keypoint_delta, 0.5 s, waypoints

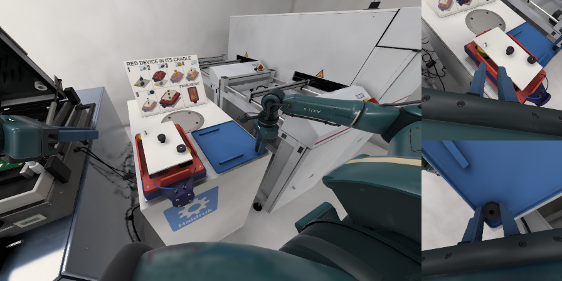R 202 402 426, 0 100 -1, -7 1 100, 28. L -288 200 261, 34 55 76, 92 -1 -40, 20. Base. Head -27 40. Camera 427, 0 65 76, 100 0 0

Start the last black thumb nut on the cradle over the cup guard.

R468437500502500528500500472 L500500500 B500500500
